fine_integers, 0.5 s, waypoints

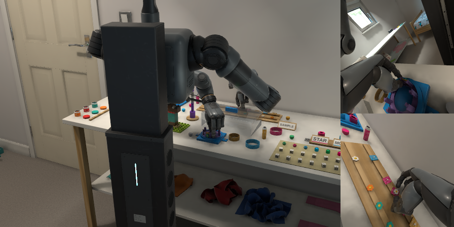R 620 -263 20, -1 -1 -100, 96 28 -1, 12, tips 17 26 108, 26 66 109, 6 44 74, -13 40 67. L 244 -193 39, -19 -11 -98, 77 60 -22, 0, tips 17 -36 124, 24 -55 125, 6 -45 63, -14 -43 56. Base. Camera -1179 -463 725, 88 29 -38, 30 -95 -3
62019,-26307,1970,-18765,-25119,193,1203,1715,2647,10797,2569,6591,10878,560,4409,7446,-1309,4011,6666,24350,-19270,3933,-13248,-26990,2767,0,1691,-3612,12367,2420,-5508,12492,560,-4510,6332,-1355,-4266,5623,0,0,0

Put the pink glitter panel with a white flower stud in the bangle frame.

61906,-26728,1426,-20996,-23354,-167,1187,1723,2611,10794,2593,6641,10873,560,4412,7460,-1313,4073,6653,24337,-19279,3939,-13246,-26992,2767,0,2095,-4718,11985,2323,-4547,12101,560,-4518,6334,-1335,-4192,5691,5,0,2
